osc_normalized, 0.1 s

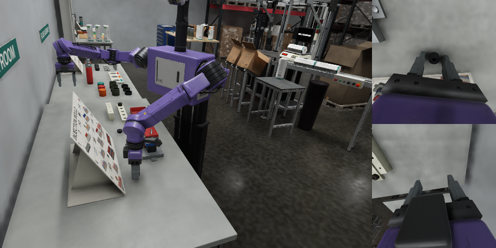R 399 -541 179, 0 0 -100, 86 -51 0, 66. L 542 202 16, 0 0 -100, 71 70 0, 43. Base. Camera 1070 808 635, -73 -52 -44, -61 79 8

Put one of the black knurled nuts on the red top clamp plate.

[0.000, 0.000, 0.000, 0.000, 0.000, 0.000, -0.41, 0.000, 0.000, 0.000, 0.000, 0.000, 0.000, 0.94, 0.000, 0.000, 0.000]
